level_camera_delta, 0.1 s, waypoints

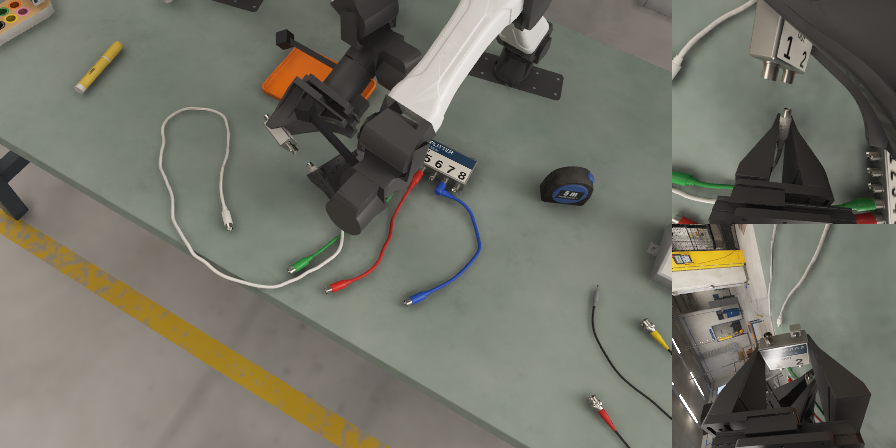R -41 699 559, -59 48 -65, 22 87 44, 54. L 20 747 502, -38 88 30, 72 8 69, 11. Camera 1621, 6 87 48, 100 -7 0

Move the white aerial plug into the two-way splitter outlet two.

R504504497499500498490 L491496507500502502490
